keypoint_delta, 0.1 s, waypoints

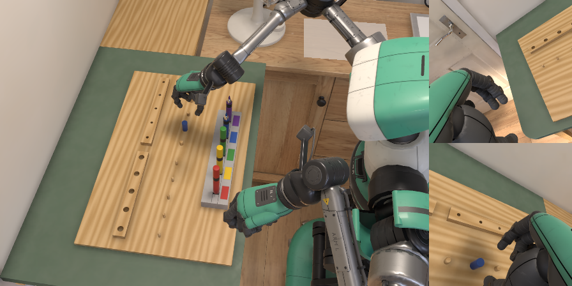R -73 996 871, -3 100 2, -88 -3 47, 25, tips 15 19 124, 15 75 125, 6 44 74, -10 41 66, -21 39 59. L 75 841 443, 1 100 1, 100 -1 -1, 42, tips 15 -18 124, 23 -75 125, 6 -75 125, -10 -40 66, -21 -39 59. Base. Camera 1121, 0 80 60, 100 0 0

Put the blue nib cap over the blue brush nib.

R491543512486501506494497502t500500501i500500500m500500500r500500500l500500500 L499501500t500501500i500500500m500500500r500500500l500500500 B500500500
